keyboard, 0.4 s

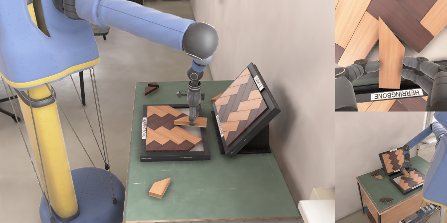R 125 1000 1433, 0 100 0, 17 0 99, 45, tips 0 -35 159, 15 32 160, -15 32 160. Base. Camera 1094, 0 55 83, 100 0 0

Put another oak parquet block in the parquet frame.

> a24 f3 w96 e24 x15
